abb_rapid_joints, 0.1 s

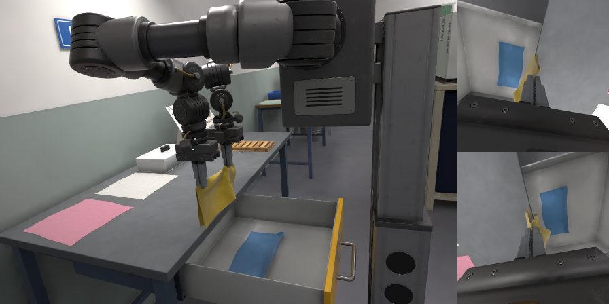R joints 94 6 -110 121 -71 -7 115, 375 -60 980, 0 0 -100, -100 2 0, 3. L joints 94 15 -112 126 -70 -8 107, 379 124 980, -1 0 -100, 100 -2 -1, 2. Torso joints 844. Base. Camera -13 806 1288, 39 -88 -28, -92 -37 -10
T_ROB_R: MoveAbsJ [93.8,5.5,-110.0,120.8,-71.0,-6.9,114.9], vmax, fine, tool0;
T_ROB_R: g_MoveTo 2.7;
T_ROB_L: MoveAbsJ [94.4,15.5,-112.1,126.2,-70.4,-8.4,107.2], vmax, fine, tool0;
T_ROB_L: g_MoveTo 2.3;
Set_torso [844.1];
Set_base [0.0,0.0,0.0];

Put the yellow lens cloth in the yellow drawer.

T_ROB_R: MoveAbsJ [92.3,5.5,-111.2,125.7,-71.3,-10.2,119.3], vmax, fine, tool0;
T_ROB_R: g_MoveTo 5.2;
T_ROB_L: MoveAbsJ [94.4,11.3,-114.8,129.0,-68.2,-10.8,113.3], vmax, fine, tool0;
T_ROB_L: g_MoveTo 0.8;
Set_base [0.2,0.0,0.0];
